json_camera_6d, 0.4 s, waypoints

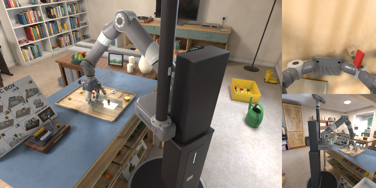R -336 43 1327, 1 83 55, 26 -53 80, 49, tips 0 -38 162, 30 105 172, 0 34 164, -30 104 172. Base. Camera 1566, 0 -84 -54
{"arm": {"position": [-0.336, 0.043, 1.327], "rotation": [-0.964, -0.142, 0.223, 0.265, -0.534, 0.803], "gripper": 0.049, "thumb": [0.000, -0.038, 0.162], "index": [0.030, 0.105, 0.172], "middle": [0.000, 0.034, 0.164], "ring": [-0.030, 0.104, 0.172]}, "base": [0.000, 0.000, 0.000]}

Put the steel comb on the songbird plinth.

{"arm": {"position": [-0.336, 0.033, 1.319], "rotation": [-0.964, -0.140, 0.225, 0.265, -0.523, 0.810], "gripper": 0.034, "thumb": [0.000, -0.035, 0.161], "index": [0.030, 0.100, 0.174], "middle": [0.000, 0.031, 0.162], "ring": [-0.030, 0.100, 0.174]}, "base": [0.000, 0.000, 0.000]}
